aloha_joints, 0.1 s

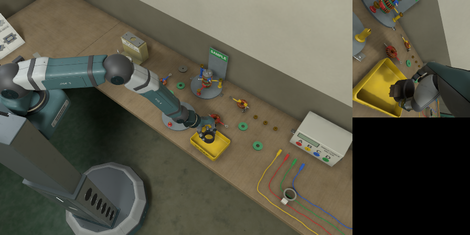R joints 68 82 72 -17 -36, 298 -619 110, -26 -31 -91, 77 -64 0, 31, tips 16 15 124, 16 77 126, 6 45 63. Torso joints 937. Base. Camera -320 -703 1279, 49 19 -85, 29 -95 -5
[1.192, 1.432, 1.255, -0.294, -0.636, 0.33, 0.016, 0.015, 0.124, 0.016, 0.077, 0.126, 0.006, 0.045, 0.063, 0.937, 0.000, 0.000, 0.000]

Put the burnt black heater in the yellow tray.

[1.190, 1.444, 1.239, -0.290, -0.635, 0.17, 0.018, 0.048, 0.115, 0.019, 0.044, 0.116, 0.006, 0.045, 0.063, 0.936, 0.000, 0.000, 0.000]
